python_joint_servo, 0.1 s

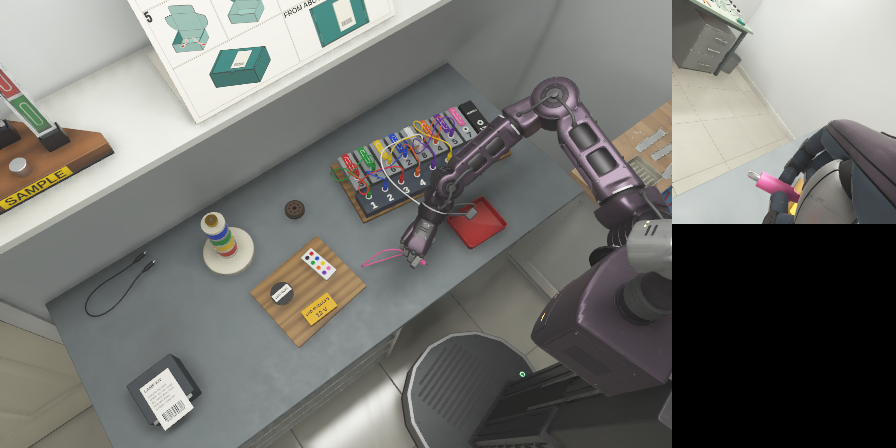R joints 96 34 -121 109 -42 24 114, 395 26 185, -3 22 -98, -16 96 22, 1, tips 15 29 90, 16 47 91, 5 38 52, -9 37 47, -19 35 43. Torso joints 845. Base. Camera 265 445 1261, 28 -32 -91, -77 -64 -2
arm.servo_j([1.679, 0.598, -2.113, 1.903, -0.740, 0.420, 1.987])
arm.gripper.move(0.001)
arm.move_thumb(0.015, 0.029, 0.090)
arm.move_index(0.016, 0.047, 0.091)
arm.move_middle(0.005, 0.038, 0.052)
arm.move_ring(-0.009, 0.037, 0.047)
arm.move_little(-0.019, 0.035, 0.043)
torso.move(0.845)
base.move(0.000, 0.000, 0.000)

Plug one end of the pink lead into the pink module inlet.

arm.servo_j([1.676, 0.602, -2.114, 1.921, -0.751, 0.373, 1.989])
arm.gripper.move(0.000)
arm.move_thumb(0.017, 0.049, 0.077)
arm.move_index(0.020, 0.028, 0.077)
arm.move_ring(-0.009, 0.037, 0.046)
